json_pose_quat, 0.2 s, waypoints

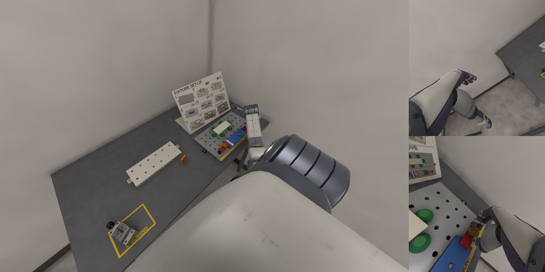R 359 -720 65, 1 -1 -100, 17 -99 1, 18, tips 9 31 123, 24 64 125, 5 64 124, -10 43 56, -22 42 51. L 331 512 484, 0 0 -100, -100 0 0, 96, tips 15 12 123, 21 -106 124, 4 -106 125, -13 -107 122, -28 -104 102. Base. Head -45 50. Camera 104 -53 721, 45 -45 -77, -71 -71 0
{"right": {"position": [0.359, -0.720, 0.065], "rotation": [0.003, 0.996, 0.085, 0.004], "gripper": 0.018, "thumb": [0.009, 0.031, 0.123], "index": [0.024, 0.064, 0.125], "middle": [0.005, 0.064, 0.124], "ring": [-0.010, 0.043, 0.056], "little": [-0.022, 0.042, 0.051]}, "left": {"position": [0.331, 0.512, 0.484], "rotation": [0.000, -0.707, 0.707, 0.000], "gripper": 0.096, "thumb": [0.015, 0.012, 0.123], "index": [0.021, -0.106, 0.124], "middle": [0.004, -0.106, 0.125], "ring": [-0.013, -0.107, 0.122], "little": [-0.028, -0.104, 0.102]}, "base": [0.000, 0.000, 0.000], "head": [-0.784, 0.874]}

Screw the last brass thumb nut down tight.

{"right": {"position": [0.359, -0.721, 0.063], "rotation": [0.003, 0.999, 0.045, 0.004], "gripper": 0.004, "thumb": [0.028, 0.066, 0.107], "index": [0.020, 0.047, 0.119], "middle": [0.005, 0.048, 0.117], "ring": [-0.011, 0.044, 0.055], "little": [-0.021, 0.041, 0.051]}, "left": {"position": [0.332, 0.511, 0.484], "rotation": [0.000, -0.707, 0.707, 0.001]}, "head": [-0.781, 0.874]}
